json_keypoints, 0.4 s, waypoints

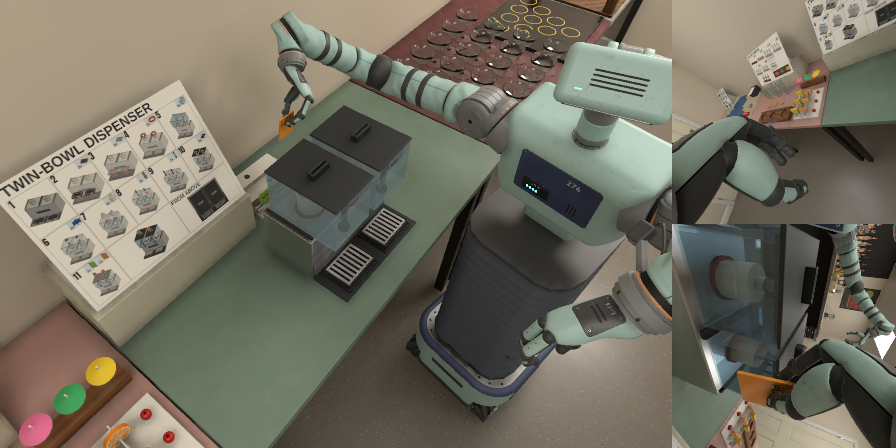R 457 -507 1105, 75 12 -65, -16 99 0, 0, tips 12 32 104, 20 43 106, 5 45 105. L 603 199 1274, 1 0 -100, -86 50 -1, 26, tips 13 -20 105, 20 -58 105, 5 -59 105. Base. Camera 949 203 1807, -42 -46 -78, -75 67 1
{"right": {"points": [366.4, -521.5, 1183.1, 458.3, -516.8, 1105.3, 455.0, -497.0, 1105.3], "thumb": [12.4, 32.0, 104.1], "index": [19.9, 43.2, 105.6], "middle": [5.4, 44.9, 104.8]}, "left": {"points": [602.2, 198.5, 1393.5, 582.9, 210.2, 1273.4, 623.0, 186.9, 1273.7], "thumb": [12.6, -19.7, 104.5], "index": [20.2, -58.4, 105.1], "middle": [5.1, -59.0, 104.8]}, "base": [0.0, 0.0, 0.000]}

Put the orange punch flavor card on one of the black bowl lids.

{"right": {"points": [333.5, -468.6, 1235.3, 425.4, -462.6, 1157.7, 421.9, -442.9, 1157.7], "thumb": [14.7, 42.8, 99.9], "index": [18.0, 35.9, 102.7], "middle": [4.6, 41.0, 102.6]}, "left": {"points": [602.1, 198.6, 1393.6, 583.0, 210.1, 1273.4, 622.9, 187.0, 1273.7], "thumb": [12.4, -19.6, 104.5], "index": [20.1, -57.7, 105.1], "middle": [5.1, -59.1, 104.7]}}
